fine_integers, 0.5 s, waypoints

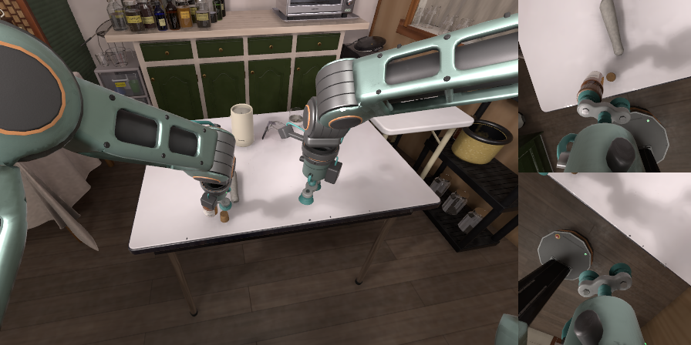R 483 -194 219, -2 2 -100, 77 -64 -2, 40. L 568 18 135, 32 7 -94, -49 -84 -23, 0. Camera 131 -15 641, 71 -13 -69, -18 -98 0
48302,-19412,21941,-28253,-13169,93,4000,56787,1821,13462,-28368,8158,-4454,0

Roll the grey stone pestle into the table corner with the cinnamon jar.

48326,-19394,21929,-28258,-13170,98,4000,65560,-4246,15113,-29858,12280,-5582,0
